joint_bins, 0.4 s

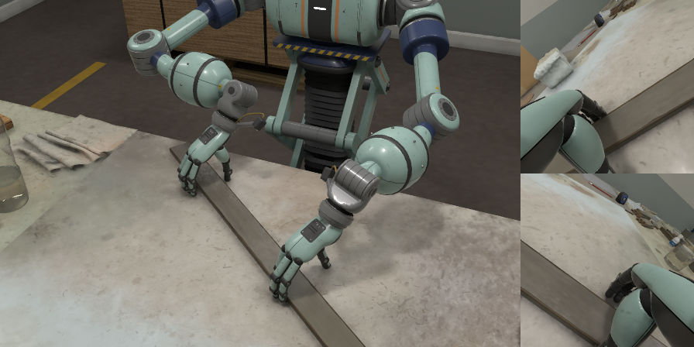R joints 77 27 -87 105 41 -102 107, 558 -103 14, 1 0 -100, 84 -55 1, 77, tips 15 1 125, 21 92 125, 4 93 125, -12 93 122. L joints 65 23 -45 53 62 -64 -19, 745 199 12, 2 -1 -100, -83 56 -2, 96, tips 15 12 123, 21 -106 124, 5 -109 125, -12 -107 122. Torso joints 302. Camera 1480 489 845, -72 -36 -60, -42 91 -4

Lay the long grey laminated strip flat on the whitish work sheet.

128 126 130 130 130 121 134 136 128 139 128 128 121 127 128 117 127 128 118 128 134 123 128 118 132 125 117 220 128 118 128 128 128 128 128 137 128 128 129 128 128
